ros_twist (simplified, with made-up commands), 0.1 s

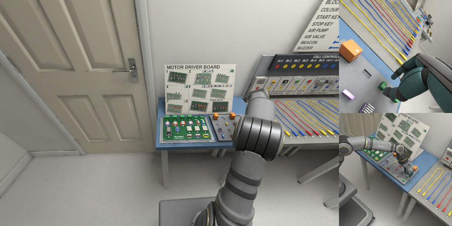R 445 -347 57, 0 0 -100, -3 -100 0, 12, tips 13 22 105, 13 56 105, 5 37 62. Base. Camera 23 153 549, 74 -5 -67, -6 -100 0

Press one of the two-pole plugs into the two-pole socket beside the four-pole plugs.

twist: {linear: {x: 0.001, y: -0.005, z: 0.000}, angular: {x: 0.00, y: 0.00, z: 0.00}}
gripper: {position: 0.011}
thumb: {thumb_x: 0.000, thumb_y: 0.000, thumb_z: 0.000}
index: {index_x: 0.000, index_y: 0.000, index_z: 0.000}
middle: {middle_x: 0.000, middle_y: 0.000, middle_z: 0.000}
cmd_vel: {linear: {x: 0.000, y: 0.000}, angular: {z: 0.00}}
